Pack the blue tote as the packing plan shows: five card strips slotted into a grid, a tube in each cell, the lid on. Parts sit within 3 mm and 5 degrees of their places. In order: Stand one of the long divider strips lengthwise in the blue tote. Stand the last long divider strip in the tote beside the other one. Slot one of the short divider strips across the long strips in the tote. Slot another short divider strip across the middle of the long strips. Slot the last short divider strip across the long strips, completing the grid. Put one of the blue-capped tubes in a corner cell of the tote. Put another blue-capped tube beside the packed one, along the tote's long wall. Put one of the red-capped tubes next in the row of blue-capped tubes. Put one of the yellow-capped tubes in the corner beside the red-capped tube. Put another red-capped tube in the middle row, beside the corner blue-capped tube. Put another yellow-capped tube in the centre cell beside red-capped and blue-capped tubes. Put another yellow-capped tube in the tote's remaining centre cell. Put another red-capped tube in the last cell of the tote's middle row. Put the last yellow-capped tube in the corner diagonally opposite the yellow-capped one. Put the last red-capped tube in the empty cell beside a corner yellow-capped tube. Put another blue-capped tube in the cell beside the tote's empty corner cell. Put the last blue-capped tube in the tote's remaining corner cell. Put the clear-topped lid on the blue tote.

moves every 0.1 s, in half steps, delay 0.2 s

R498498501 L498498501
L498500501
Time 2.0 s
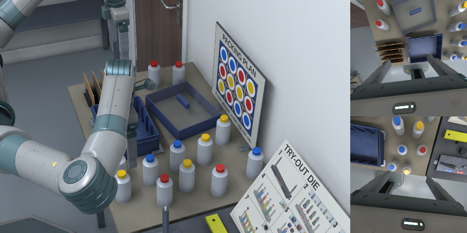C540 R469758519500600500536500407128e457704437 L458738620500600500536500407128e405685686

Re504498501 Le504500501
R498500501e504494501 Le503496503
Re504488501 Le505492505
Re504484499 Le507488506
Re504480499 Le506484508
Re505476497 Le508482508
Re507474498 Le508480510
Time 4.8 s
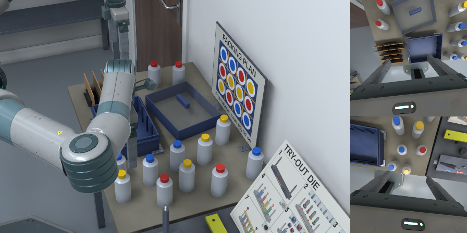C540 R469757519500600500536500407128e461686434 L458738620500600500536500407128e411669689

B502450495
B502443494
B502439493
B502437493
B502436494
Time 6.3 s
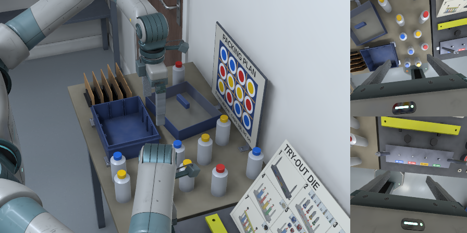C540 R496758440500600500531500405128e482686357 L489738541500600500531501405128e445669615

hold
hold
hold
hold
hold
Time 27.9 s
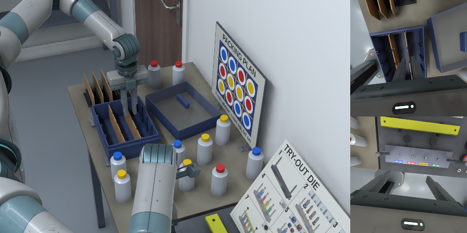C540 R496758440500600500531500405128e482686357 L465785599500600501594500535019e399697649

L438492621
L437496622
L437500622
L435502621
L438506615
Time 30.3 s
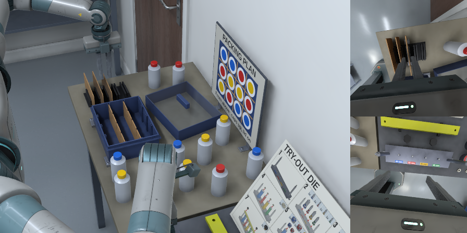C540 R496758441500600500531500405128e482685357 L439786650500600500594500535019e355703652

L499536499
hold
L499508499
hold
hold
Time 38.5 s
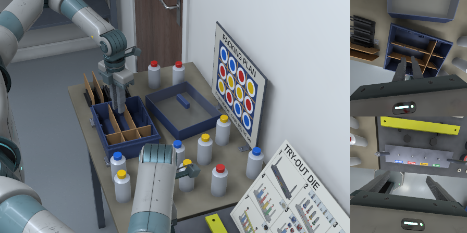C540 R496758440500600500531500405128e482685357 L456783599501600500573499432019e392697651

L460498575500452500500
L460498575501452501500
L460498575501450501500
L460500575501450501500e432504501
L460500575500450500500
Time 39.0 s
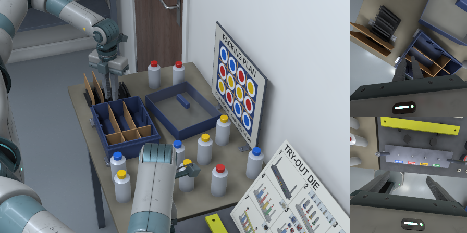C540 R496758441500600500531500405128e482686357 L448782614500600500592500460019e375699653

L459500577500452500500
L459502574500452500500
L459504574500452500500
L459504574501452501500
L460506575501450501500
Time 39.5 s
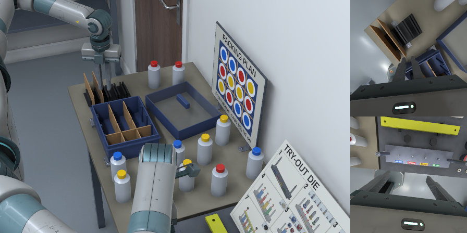C540 R496758441500600500531500405128e482685357 L441783628500600500599500490019e361701653

L461508574501450501500
L464512566500454500500
L470516554501462499500
L478514537501474499500
hold
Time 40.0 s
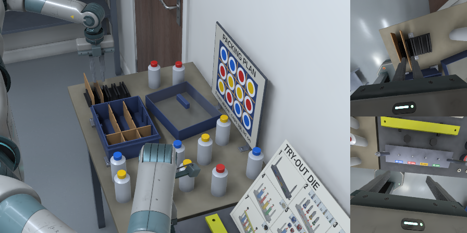C540 R496758441500600500531500405128e482685357 L433785644500600499596500526019e350703651

hold
hold
hold
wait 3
L499496496
hold
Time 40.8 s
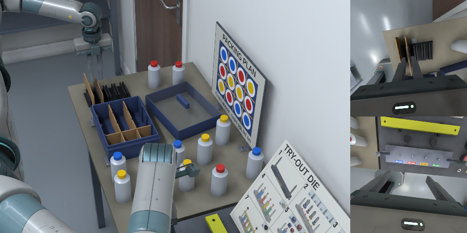C540 R496758441500600500531500405128e482685357 L431786648500600500594500534019e347703651

L500498497500498500500
L499498499
hold
hold
L499516499
L499534499
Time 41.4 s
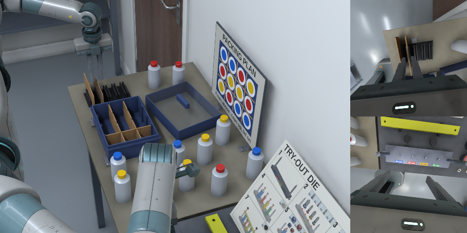C540 R496758441500600500531500405128e482685357 L431786648500600500594500535019e347703651

L499546499
L499546499
L500534497
L500520497
hold
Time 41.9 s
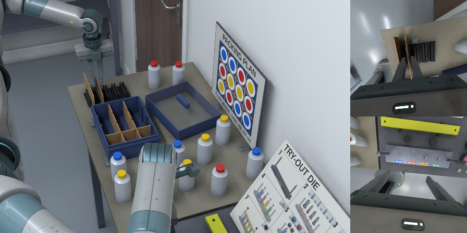C540 R496758441500600500531500405128e482685357 L431793648500600500594500535019e349704651

hold
hold
L499498499500500500481
hold
hold
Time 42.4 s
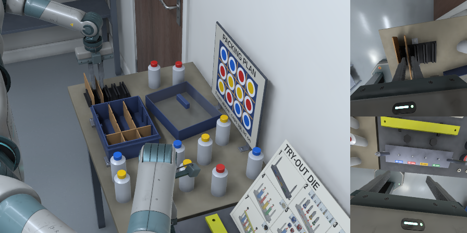C540 R496758441500600500531500405128e482685357 L431795647500600500594500535019e349704651

hold
L499494499
L499470499
L499438499
L499402499
L499380496500504500500
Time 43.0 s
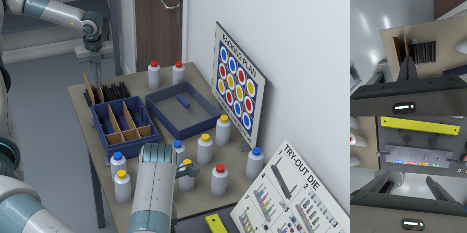C540 R496758441500600500531500405128e482685357 L431794648500600500594500535002e349704651

L507392482500516500500
L514420466501530501500
L525450449501544501500
L530468440501550501500
L533480435499552501500
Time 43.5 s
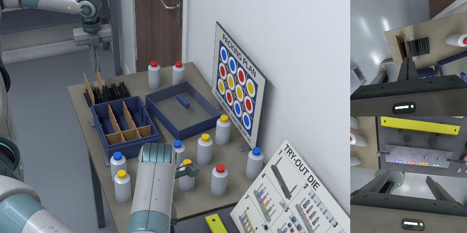C540 R495758441500600500531500405128e482685357 L433774645500600500597500526002e347702651

Re501502501 L533486432499552501500e552482509
L534490430500552500500
L534490430500552500500
L534492430500552500500
L534494430499552499500
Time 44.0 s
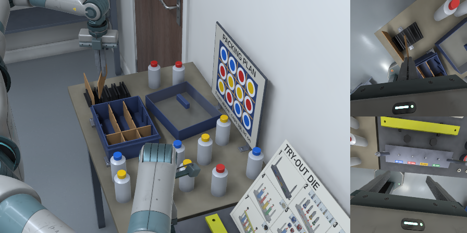C540 R496758441500600500531500405128e482685357 L440771632500600501600500490002e356700652

L534496430499552499500
L534496430499552499500
L533498432500554500500
L533498432500554500500e572482498
L533500432500552500500
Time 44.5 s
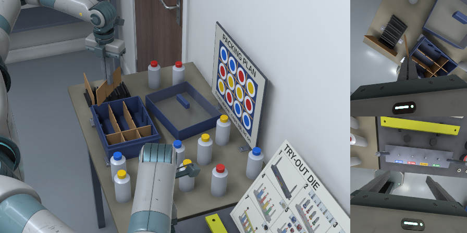C540 R496758441500600500531500405128e482685357 L447770618500600500590500456002e368697653

L534500430500552500500
L534502430499552499500
L534504430499552499500
L533506432499552499500
L533508432500552500500
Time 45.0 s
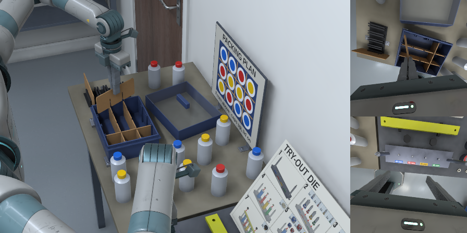C540 R496758441500600500531500405128e482685357 L454771605500600500568500426002e383694652

L530514437500550500500e575490483
L525518446500544500500e566494484
L515514464500530500500
hold
hold
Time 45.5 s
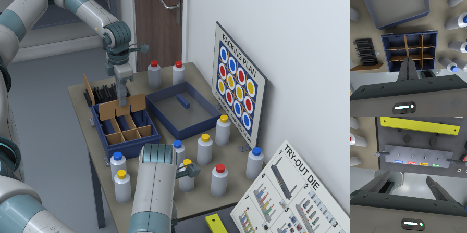C540 R496758440500600500531500405128e482686357 L460773594500600500542500409002e397693650

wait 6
L499500501
hold
hold
hold
L494506500
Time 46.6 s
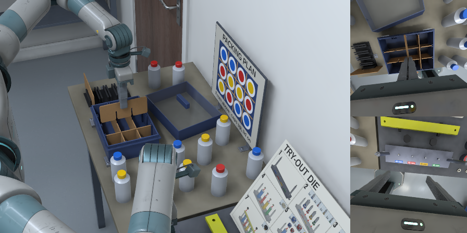C540 R496758440500600500531500405128e482685357 L461774592500600500535500406002e400693649

L492516500500502500500
L492534500
L494548500
L497560500
L497566500
L497568500
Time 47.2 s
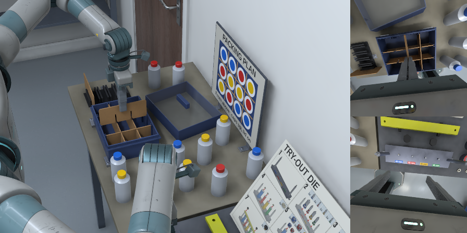C540 R496758440500600500531500405128e482685357 L460778592500600500535500406002e400695649

L497566500
L497556500
L497544500
hold
L497512500
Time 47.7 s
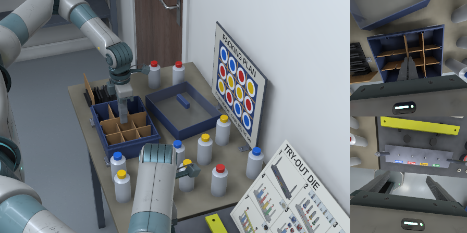C540 R496758440500600500531500405128e482685357 L460792592500600500535500406002e402702649

L499504499500500500500
hold
hold
hold
L497498500500500500517
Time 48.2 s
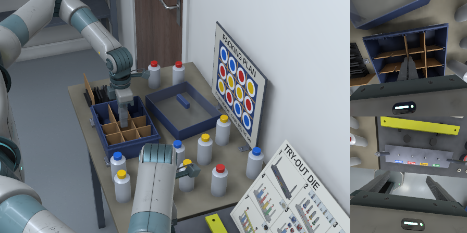C540 R496758440500600500531500405128e482685357 L460796592500600500535500406002e402704649

hold
hold
hold
L500492500
Re503500503 L500464500e500478500
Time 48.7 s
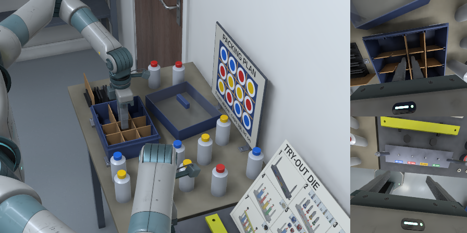C540 R496758441500600500531500405128e482685357 L460796592500600500535500406019e402704649

L497434503500498500500e493462502
L486426514500484500500
L474438530500470500500
L464460546500456500500
L458474557500450500500
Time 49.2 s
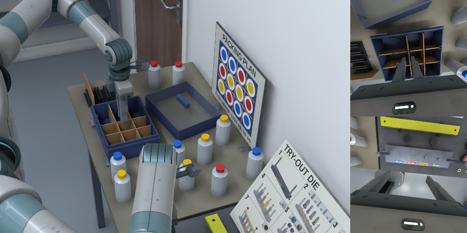C540 R496758440500600500531500405128e482685357 L460787593500600500538500408019e400699649

L456484560500448500500
L456488563500448500500
L453492563500448500500
L453494563500448500500
L453494563500448500500
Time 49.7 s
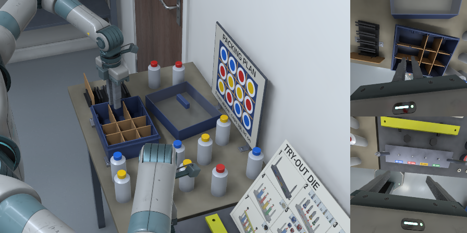C540 R496758441500600500531500405128e482685357 L452782604500600500567500426019e385699652

L453496563500448500500
L453496563501446501500
L453498563501446501500
L453498563501446501500
L454500561500448500500
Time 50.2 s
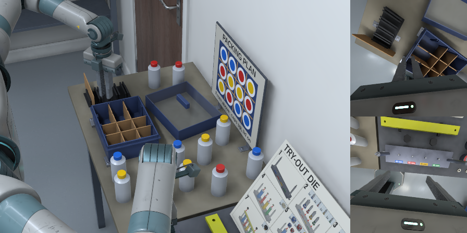C540 R496758441500600500531500405128e482685357 L443782617500600500589500455019e368700653

L454500561500448500500
L454502561500448500500
L454502564500448500500
L453504563501448501500
L453506563501448501500
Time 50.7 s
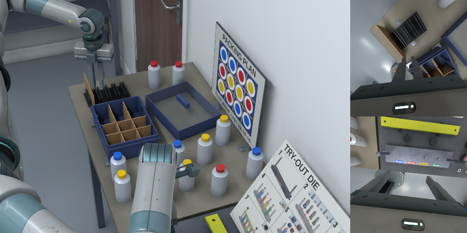C540 R496758441500600500531500405128e482685357 L434782629500600499599500490019e354702652

L454510561503448500500
L460514556501450499500
L465518547501456499500
L476514530500470500500
hold
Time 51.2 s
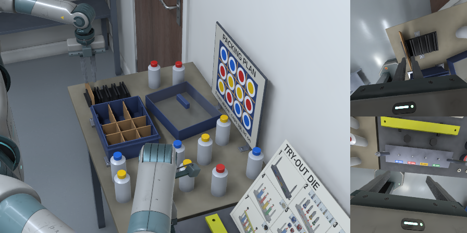C540 R496758441500600500531500405128e482685357 L425784642500600500597500525019e342703649

hold
L497498500
hold
hold
hold
hold
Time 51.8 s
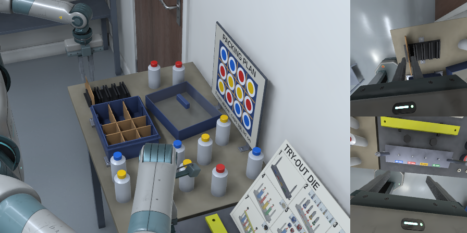C540 R496758441500600500531500405128e482685357 L423786645500600500594500535019e339704649

L499498496
hold
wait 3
L499516499
L500536497
L500548497
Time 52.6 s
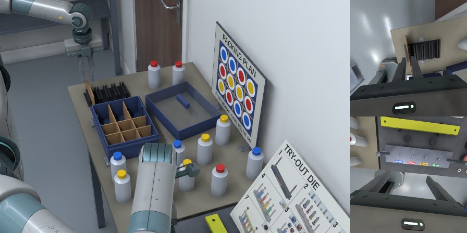C540 R496758441500600500531500405128e482685357 L423786645500600500594500535019e339704649

L499550499
L499536499
L499522499
hold
hold
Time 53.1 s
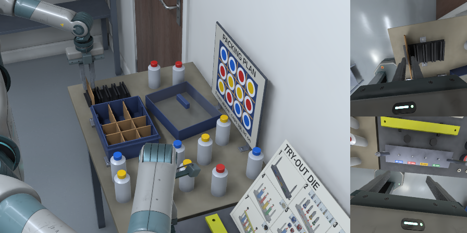C540 R496758441500600500531500405128e482685357 L423794644500600499594500535019e341704649

hold
L499498499501498499481
hold
hold
L499498499500500500500
L499494499
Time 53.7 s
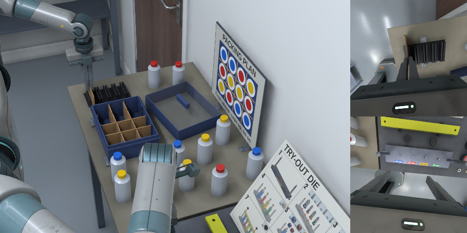C540 R496758441500600500531500405128e482685357 L423795645500600500594500535005e341704649

L499470499
L499438499e490502496
L499402499e486502495
L500382497500502500500e490500496
L507392487501516501500
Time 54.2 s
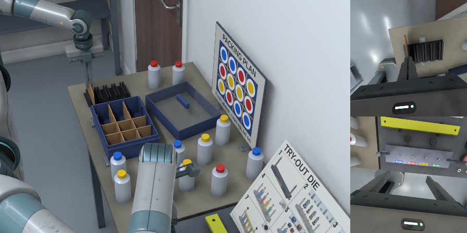C540 R496758441500600500531500405128e482685357 L423790645500600500594500535002e341704649

L515420476500530503500
L525450466500544503500
L533468457500550500500
L535480453500552500500
L538486450500552500500
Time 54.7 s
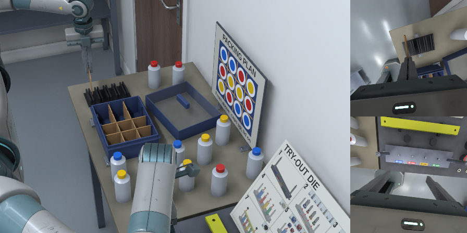C540 R496758441500600500531500405128e482686357 L426773641500600500598500519002e341703649

L538488450500552500500
L539490449500552500500e555486512
Re500496500 L538492450499552499500e555482509
L538494450499552499500
L538496450499552499500
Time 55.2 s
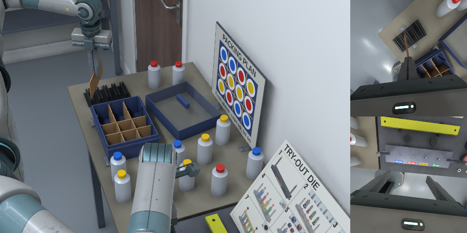C540 R496758441500600500531500405128e482686357 L434771632500600501599500483002e350702651

L536496449500552500500
L538498450500552500500
L539498449500552500500
L539500449500552500500
L539500449500552500500
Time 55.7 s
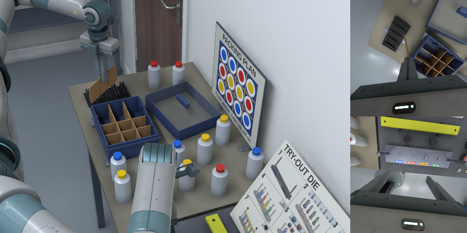C540 R496758441500600500531500405128e482685357 L442770622500600500586500450002e361699653

L538502450499552499500
L538502450499552499500
L538506450499552499500
L538508450500552500500
L533514454500550500500
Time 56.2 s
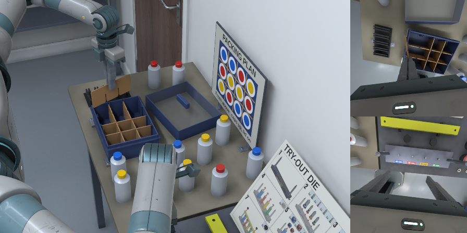C540 R496758441500600500531500405128e482685357 L450771612500600500563500422002e374697653

L529518461500546500500e556492494
L518514473500532500500e542496494
L508508486
hold
L499500499500502497500
